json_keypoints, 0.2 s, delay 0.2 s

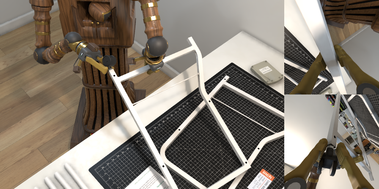R 437 89 1006, 67 74 -8, -64 52 -56, 20. L 392 250 976, -40 -11 -91, -76 -52 39, 9. Camera 1299 252 1878, -65 -2 -76, -5 100 1
{"right": {"points": [357.0, -0.1, 1015.7, 450.2, 78.1, 1017.9, 424.3, 99.2, 995.1]}, "left": {"points": [440.0, 262.6, 1085.6, 381.2, 242.0, 982.0, 403.5, 257.3, 970.5]}}

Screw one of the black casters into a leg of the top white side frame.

{"right": {"points": [383.6, -10.0, 1054.3, 450.8, 88.9, 1031.7, 436.2, 82.1, 994.6]}, "left": {"points": [440.3, 262.5, 1087.1, 385.0, 244.4, 981.6, 400.1, 254.8, 973.8]}}
